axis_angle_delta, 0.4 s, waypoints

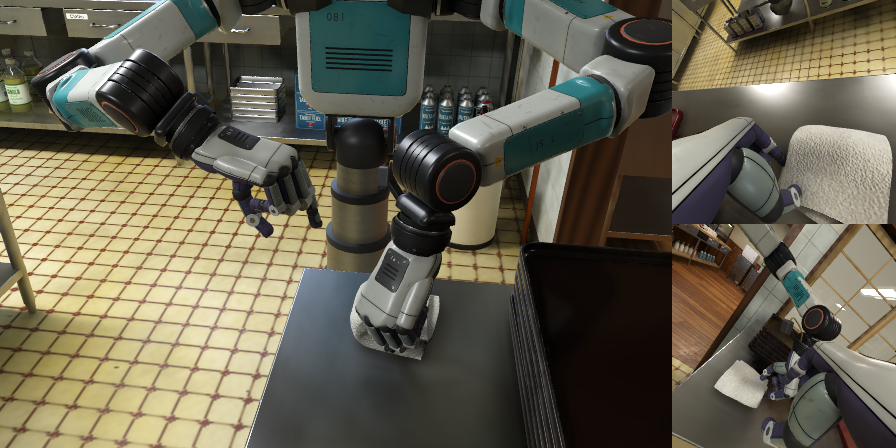R 506 -34 952, 3 31 -95, 8 95 31, 27, tips 15 16 122, 15 79 123, 6 36 87, -9 31 78, -18 32 70. L 538 109 827, -29 29 -91, -65 64 41, 11, tips 15 -26 122, 15 -69 123, 6 -37 87, -9 -32 78, -18 -32 70. Camera 1120 109 1321, -85 -12 -51, -14 99 0

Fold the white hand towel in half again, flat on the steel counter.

right position: 0.0 -0.2 0.0; rotation: -0.50 -0.01 0.86 0.4; gripper: 2.6; thumb: 0.0 0.0 0.0; index: 0.0 0.0 0.0; middle: 0.0 0.0 0.0; ring: 0.0 0.0 0.0; little: 0.1 0.0 0.1
left position: 0.0 -0.1 0.0; rotation: -0.31 -0.42 -0.86 0.1; gripper: 0.0; thumb: 0.1 -1.4 0.0; index: 0.1 1.1 -0.2; middle: 0.0 0.2 -0.4; ring: 0.0 0.1 -0.4; little: 0.1 0.1 -0.3
